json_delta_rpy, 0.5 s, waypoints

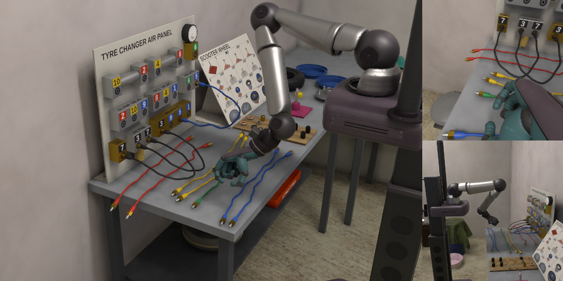R 372 255 875, 1 49 -87, 99 -9 -4, 11, tips 18 28 106, 18 66 108, 6 44 74, -10 40 66, -22 40 59. Base. Camera -173 1310 1616, 44 -78 -45, -87 -50 1

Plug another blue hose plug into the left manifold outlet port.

{"arm": {"position": {"x": -56.1, "y": 38.5, "z": -44.6}, "rotation": {"roll": -0.8, "pitch": -2.3, "yaw": 20.2}, "thumb": {"thumb_x": -0.6, "thumb_y": -0.6, "thumb_z": -0.5}, "index": {"index_x": 0.2, "index_y": 0.7, "index_z": 0.1}, "middle": {"middle_x": 0.0, "middle_y": 0.3, "middle_z": -0.5}, "ring": {"ring_x": 0.0, "ring_y": 0.0, "ring_z": -0.4}, "little": {"little_x": 0.1, "little_y": 0.0, "little_z": 0.1}}, "base": {"forward": 0.1, "left": 0.0, "turn_left": 0.0}}
